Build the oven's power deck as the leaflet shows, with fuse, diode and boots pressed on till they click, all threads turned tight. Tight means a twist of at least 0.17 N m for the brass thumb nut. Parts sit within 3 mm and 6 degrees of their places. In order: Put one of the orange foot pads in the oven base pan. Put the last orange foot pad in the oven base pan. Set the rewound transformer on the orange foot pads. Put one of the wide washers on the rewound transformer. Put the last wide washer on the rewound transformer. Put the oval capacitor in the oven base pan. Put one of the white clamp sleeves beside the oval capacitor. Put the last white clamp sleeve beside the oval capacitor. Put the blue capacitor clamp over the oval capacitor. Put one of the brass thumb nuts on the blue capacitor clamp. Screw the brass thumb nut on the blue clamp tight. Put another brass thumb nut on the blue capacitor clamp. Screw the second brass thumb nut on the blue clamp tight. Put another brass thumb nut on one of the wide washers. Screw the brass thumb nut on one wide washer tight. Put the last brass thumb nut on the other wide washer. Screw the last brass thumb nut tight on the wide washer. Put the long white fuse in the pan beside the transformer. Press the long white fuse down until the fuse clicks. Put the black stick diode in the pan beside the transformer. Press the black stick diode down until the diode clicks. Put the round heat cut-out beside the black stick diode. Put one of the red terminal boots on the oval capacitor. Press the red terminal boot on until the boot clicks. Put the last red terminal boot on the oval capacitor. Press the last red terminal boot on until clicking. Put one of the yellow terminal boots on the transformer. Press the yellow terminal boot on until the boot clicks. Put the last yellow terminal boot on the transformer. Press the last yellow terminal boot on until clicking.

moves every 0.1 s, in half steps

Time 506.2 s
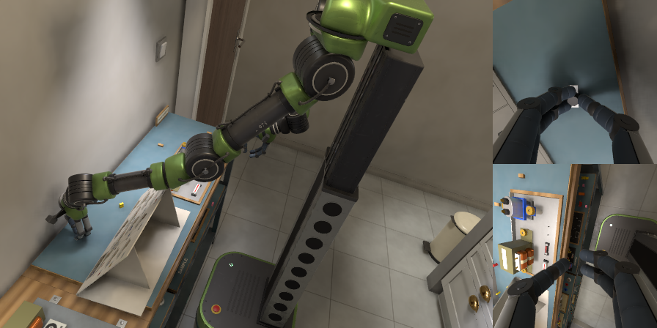C538 R547715529467594508595532503013t500484646i512515647m488515647e601655607 L416749432507600494421509561004t500512645i512493646m488489647e504656434

R502500500500500502500 L516428512502502498500
L536412536502514496500
R504500500 L558408562504530492500
L578420586506550492500
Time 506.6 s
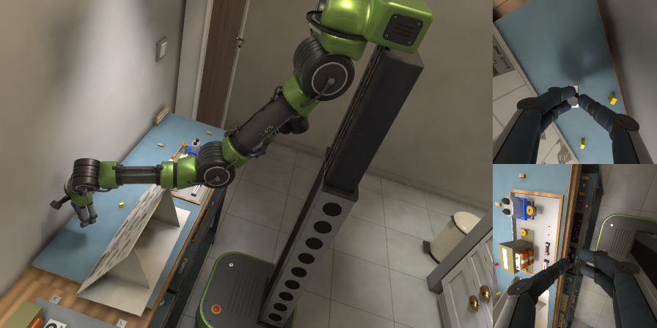C538 R547715529467594508594533503013t500484646i512515647m488515647e600655607 L421737437508600495427510568004t500512645i512493646m488489647e512662436

L587434602506564492500
L593450613508574492500
L595460619508578494500
L595468621508580494500
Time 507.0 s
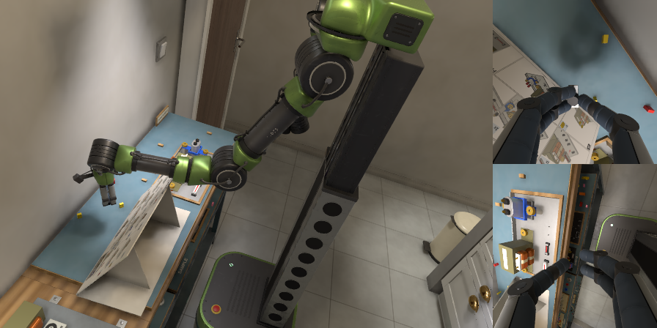C538 R547715529467594508594533503013t500484646i512515647m488515647e600655607 L435729454510599495457509590004t500512645i512493646m488489647e522667441

L597474623508580496500
L597478623508582496500
L597480623508582498500i500503499m500511496
L597482623508582498500
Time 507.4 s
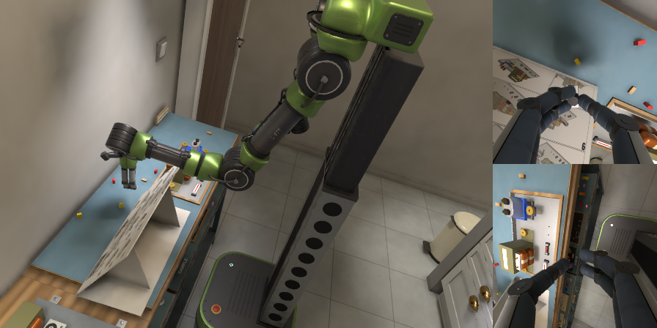C538 R547715529467594508594533502013t500484646i512515647m488515647e600655607 L449726473509599494498506600004t500512645i512492646m488489647e529670446

L599484623508580498500
L599486621508580498500
L601488619508580500500
L601488617506582500500
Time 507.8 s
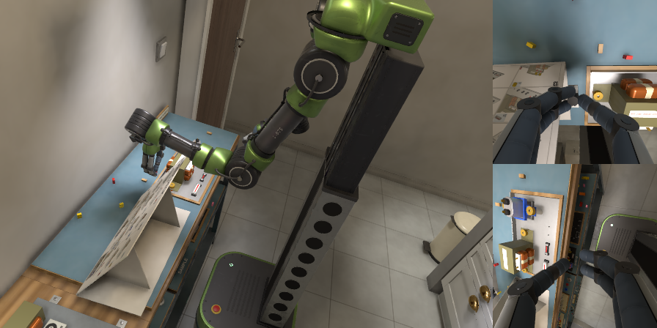C538 R547715529467594508594533502013t500484646i512515647m488515647e600655607 L464723491506600494540503592005t500512645i512492646m488489647e535672450

L603490615506582502500
L605492615506582504500
L607494613508580506500
L609498611510578512500
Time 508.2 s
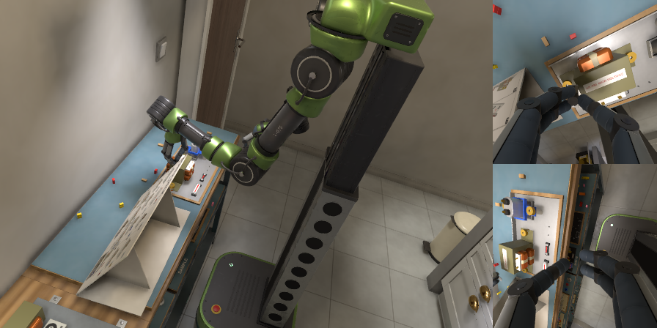C538 R547715529467594508594533502013t500484646i512515647m488515647e600655607 L480722509501600495575502567005t500512645i512492646m488489647e539672455

L609500607512576516500
L613506603514578518500
L613514597514580518500
L611528591512584518500
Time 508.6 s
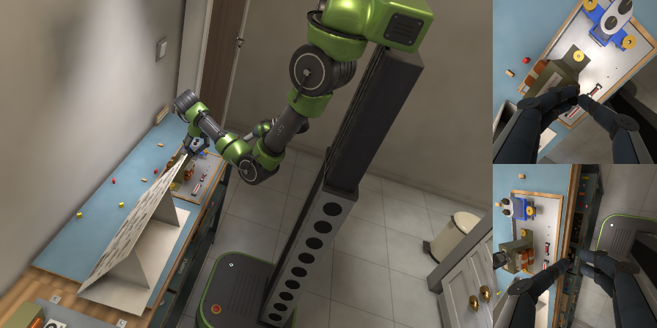C538 R548715529467594508594533502013t500484646i512515647m488515647e600655607 L496724526491600503595508531005t500512645i512492646m488489647e545673457

L606542581508584516500
L592566567500582510500
L572586550492574504500
L548594532484558498500
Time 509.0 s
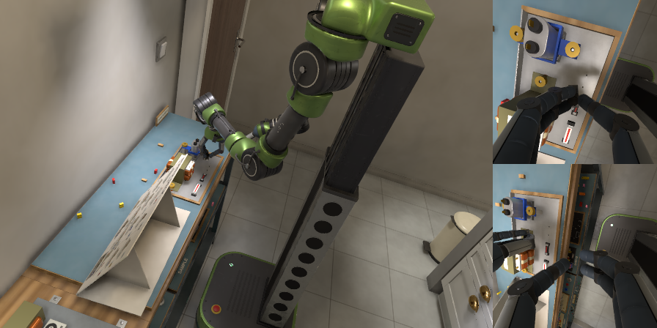C538 R548715529467594508594533502013t500484646i512515647m488515647e601655607 L509734536488599508599513489005t500512645i512492646m488489647e548673461

L528592516482538494500
L514574506486522492500
L506554498
L504532496
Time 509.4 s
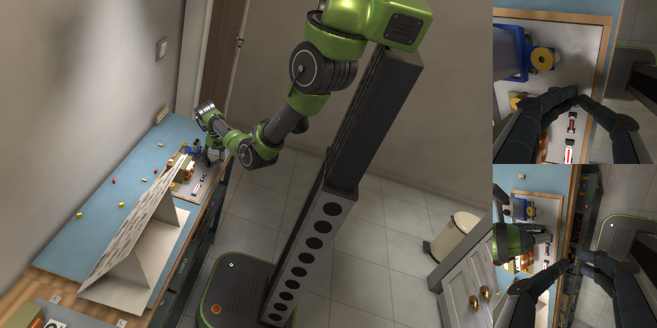C538 R547715529467594508594533502013t500484646i512515647m488515647e601655607 L512745538492600502597508475005t500512645i512492646m488489647e545670469

hold
hold
hold
hold
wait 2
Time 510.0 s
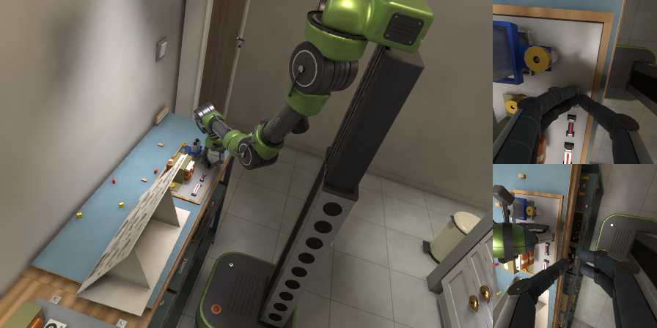C538 R547715529467594508594533502013t500484646i512515647m488515647e601655607 L512747538492600502597508475005t500512645i512492646m488489647e544670470

L500498496
hold
L500500496
hold
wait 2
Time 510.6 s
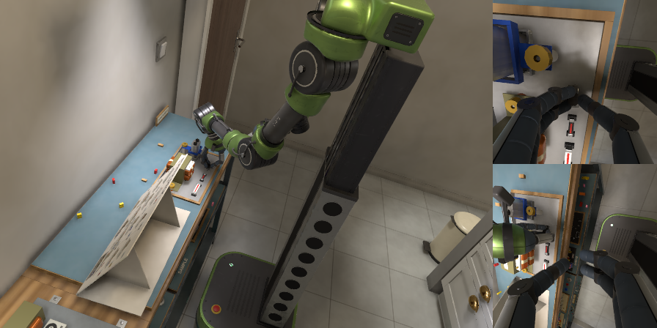C538 R547715529467594508594533502013t500484646i512515647m488515647e600655607 L512747537492600502597508475005t500512645i512492646m488489647e544670470

L500500498500504498500
L500500498498508496500i500503499m500512495
L500504498
L502506498498506498500
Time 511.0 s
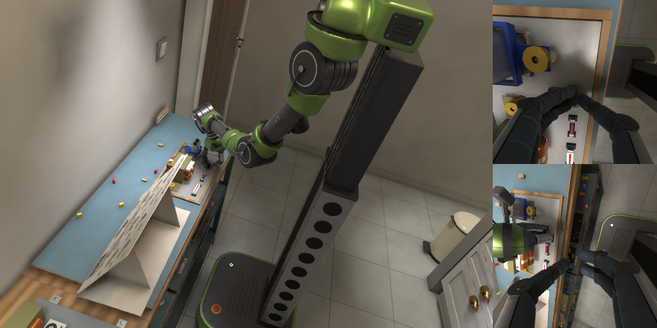C538 R547715529467594508594533502013t500484646i512515647m488515647e600655607 L512747537494600501596506472005t500512645i512492646m488489647e543670471

L502506498
L502506498
L502506498
hold
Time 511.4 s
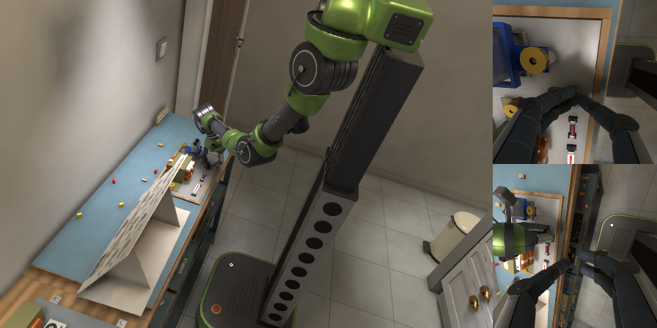C538 R548715529467594508594533502013t500484646i512515647m488515647e600655607 L512748537494600501596506471004t500512645i512492646m488489647e543669471

L502506498
hold
hold
L502502498500504500500
L502498498500506498500
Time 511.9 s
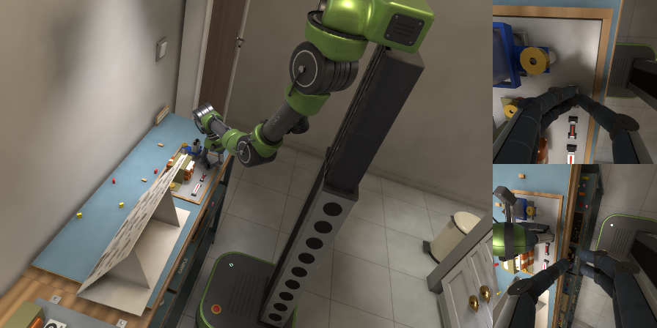C538 R548715529467594508594533502013t500484646i512515647m488515647e601655607 L512748537494600501596506471004t500512645i512492646m488489647e543669471

hold
L502502500
L500502498500502500500
hold
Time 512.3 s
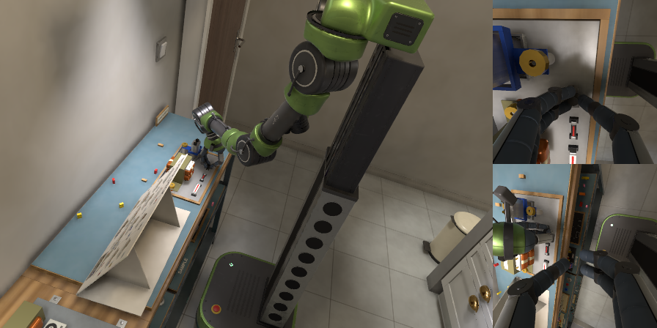C538 R547715529467594508594533502013t500484646i512515647m488515647e601655607 L512748538495600501595505469004t500512645i512492646m488489647e543669472

L500502496
L500502496
L500502494
hold
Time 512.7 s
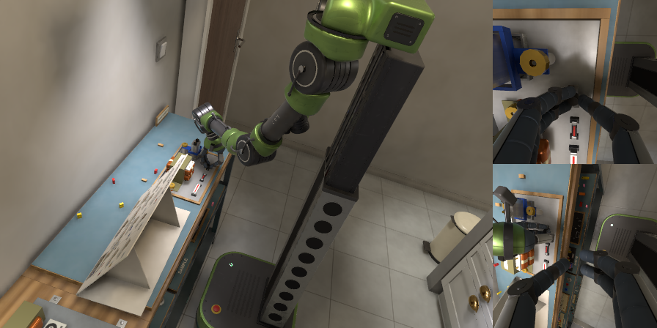C538 R548715529467594508594533502013t500484646i512515647m488515647e601655607 L511748538494600501595506468004t500512645i512492646m488489647e542669472

L502502494
L504502494
hold
L506502496
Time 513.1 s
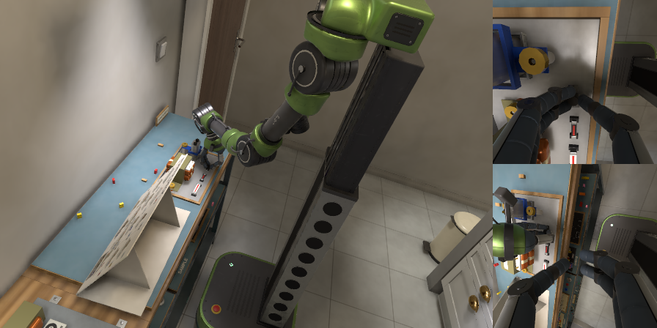C538 R547715529467594508594533502013t500484646i512515647m488515647e601655607 L512748537494600501595506468004t500512645i512492646m488489647e543669472

L506502498
hold
L504502500
L502502500
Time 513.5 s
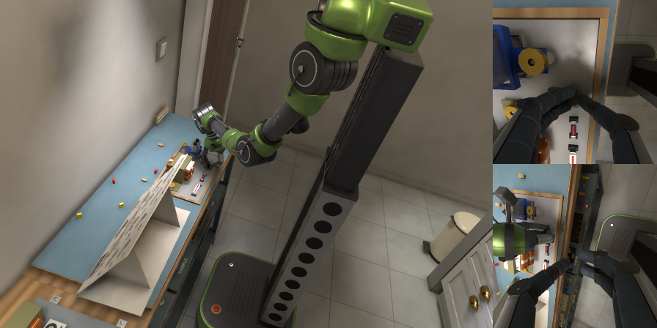C538 R547715529467594508594533502013t500484646i512515647m488515647e600655607 L512748537494600501595506469004t500512645i512492646m488489647e543669472

hold
L502504498
L502506496
L502508496
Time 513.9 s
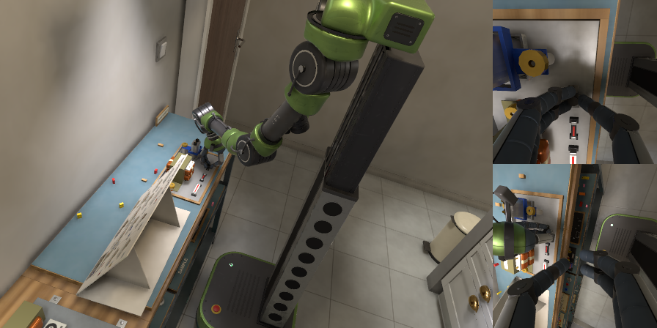C538 R548715529467594508594533502013t500484646i512515647m488515647e601655607 L512748538494600501595506468004t500512645i512493646m488489647e543669472

hold
hold
hold
hold
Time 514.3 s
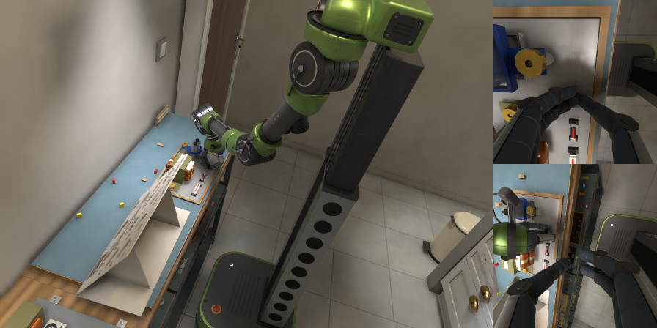C538 R547715529467594508594533502013t500484646i512515647m488515647e601655607 L512749538494600501595506468004t500512645i512493646m488489647e543669472

L502500496502500504500
L502502496502502508500t500494498i500501500m500509496
Lt500498499m500503499
Lt500501500i500499500m500499500
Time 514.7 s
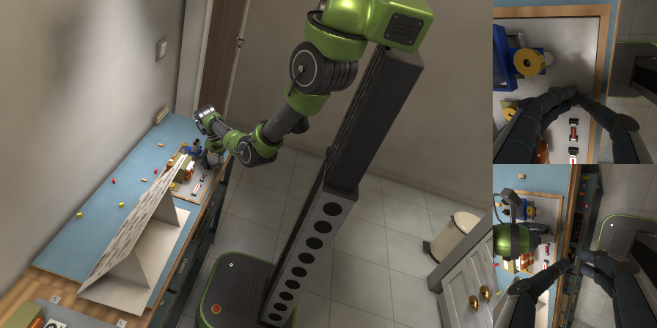C538 R548715529467594508594533502013t500484646i512515647m488515647e600655607 L512749537491600502594509468006t500513645i512492646m488488647e544670471

Lt500502500i500498500m500498500
Lt500503500i500496500m500497500
Lt500504500i500495500m500496500
hold
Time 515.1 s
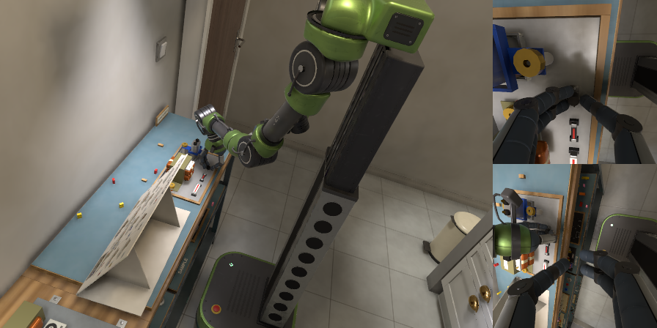C538 R547715529467594508594533502013t500484646i512515647m488515647e601655607 L512749537491600502594509468012t500516645i512489646m488485647e544670471

L502498498t500503500
hold
Lt500502500
L502498498t500501500
L502488496498506502500t500499500
L500478490500514504500t500497500i500498500m500502499
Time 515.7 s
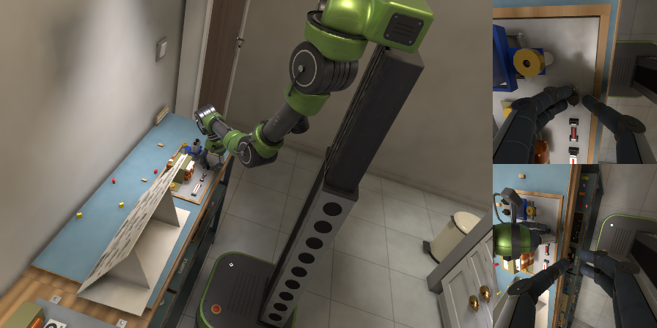C538 R547715529467594508594533502013t500484646i512515647m488515647e600655607 L512749537491600501594509467016t500519645i512487646m488483647e544670471

L500472480506526512500t500498499i500501500m500504498
L498470464516540520500t500498500i500499500m500502499
L498472444520560530500t500498499i500501500m500503499
L492472428518576536500t500496499i500503499m500504499
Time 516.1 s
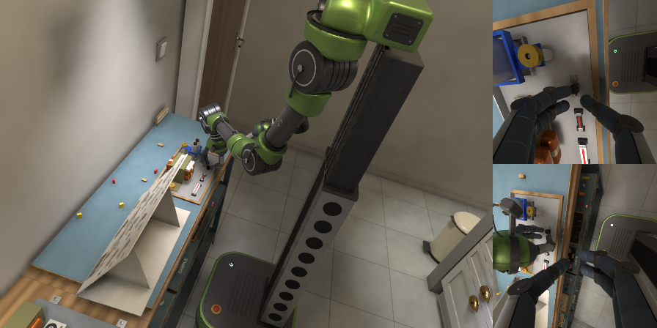C538 R547715529467594508594533502013t500484646i512515647m488515647e600655607 L511745534484598509585519452012t500516645i512487646m488486646e549673463

L488472418510590536500t500493497i500506498m500506498
L484474414500596534500t500494498
L482474412488600530500t500503502i500496502m500497502
L480476412476600528500i500494502m500495502
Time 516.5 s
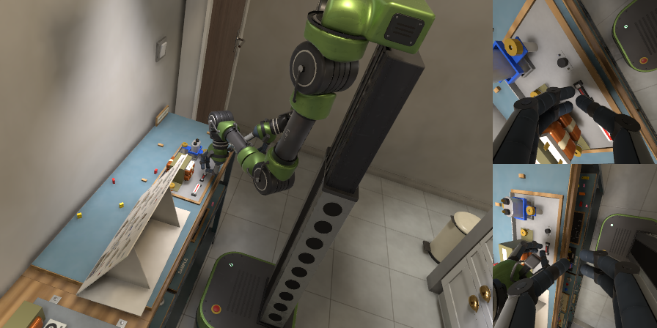C538 R548715529467594508594533502013t500484646i512515647m488515647e601655607 L509741522474594524548534419003t500511643i512491645m488490645e558676448

L479474410466598522500
L479474408458594516500
L477472406450590508500
R500496498 L475470404444586502500
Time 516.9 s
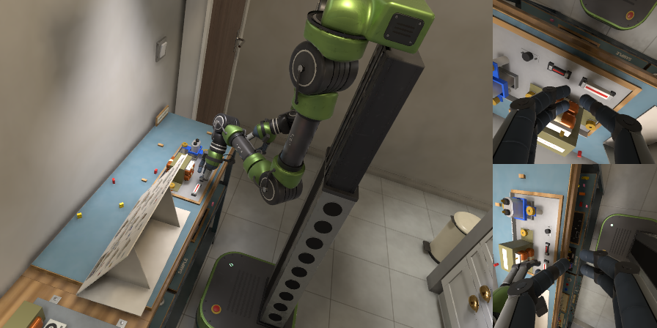C538 R548715529467594508594533502013t500484646i512515647m488515647e601655607 L505737508476595519499519402013t500515646i512485647m488486647e562676440

R500484498 L473468404446584500500
R496468498 L473466406452586500500
R482450496500502498500 L478466416462592506500
R464438492498506496500 L482466426472596512500
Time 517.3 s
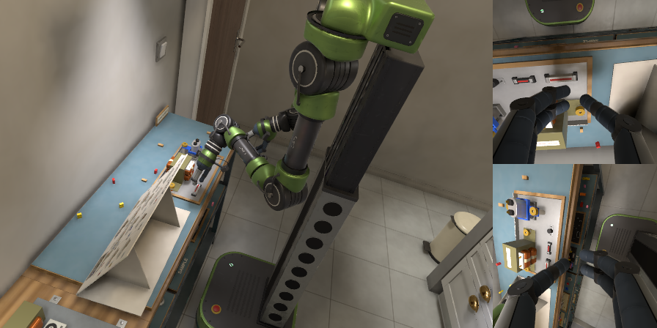C538 R547711529467594508594533502013t500484646i512515647m488515647e602655607 L501732494481598504455494411013t500515646i512485647m488486647e566676435

R436444488496514494500 L490468444478592516500
R412454486496522492500 L496472460484586518500
R388468483494528490500 L502474476486576518500
R364478483494536486500 L506478490488568518500
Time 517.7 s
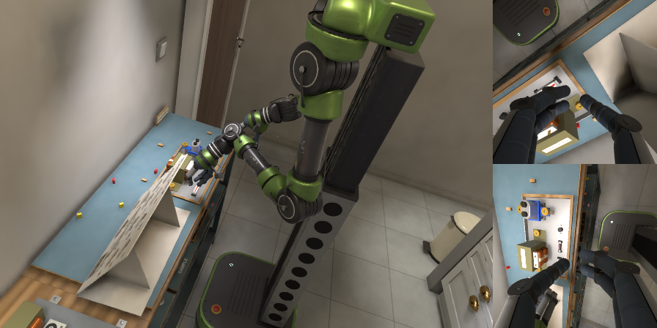C538 R536704527472596509596528493013t500484646i512515647m488515647e617661591 L500728487475597504420482442013t500515646i512485647m488486647e574673422

R344488483494540484500 L508482502490558518500
R332496483494544482500 L510488512494542516500
R326502483494546482500 L508492516498528512500
R328508483496546482500
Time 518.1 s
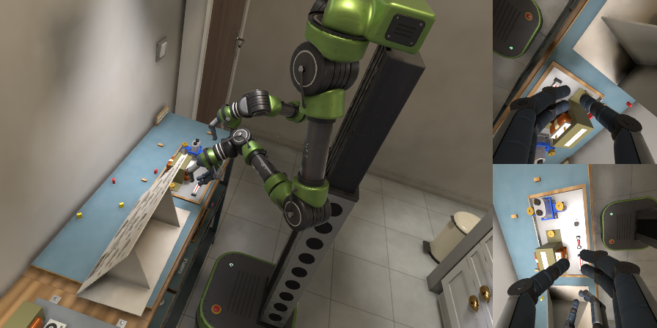C538 R512703524484598511594519471013t500484646i512515647m488515647e605674561 L501725487468595507410472466013t500515646i512485647m488486647e577671415

R330512483498546482500
R332518485500546482500
R336528485502548482500
R338542485502548484500
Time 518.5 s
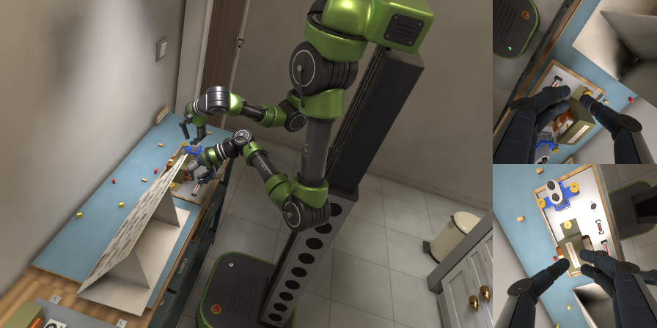C538 R486707521497599513585509448013t500484646i512515647m488515647e577675543 L501725488467594508410471468013t500515646i512485647m488486647e577671414

R348560485504546484500
R366586487504542486500
R392610491504534488500
R426630496504524492500
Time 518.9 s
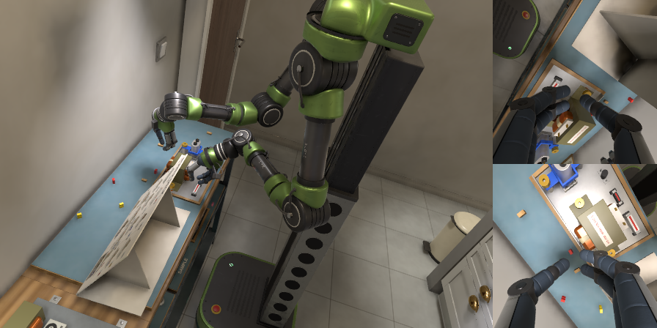C538 R464718519509599514572503430013t500484646i512515647m488515647e551667533 L501725488467594508410471468013t500515646i512485647m488486647e577671414

R456636498502514498500
R480628500
R494608500500502502500
R502580500
